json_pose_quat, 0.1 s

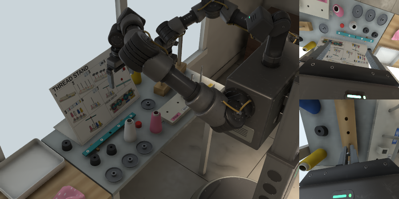R 588 -94 106, 5 -17 -98, -97 -24 0, 9. L 545 274 319, 0 0 -100, 0 100 0, 110. Camera -303 1138 1309, 46 -57 -68, -78 -63 0
{"right": {"position": [0.588, -0.094, 0.106], "rotation": [0.053, 0.786, -0.612, 0.071], "gripper": 0.009}, "left": {"position": [0.545, 0.274, 0.319], "rotation": [0.000, 0.000, -1.000, 0.000], "gripper": 0.110}}

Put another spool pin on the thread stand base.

{"right": {"position": [0.587, -0.095, 0.113], "gripper": 0.000}}
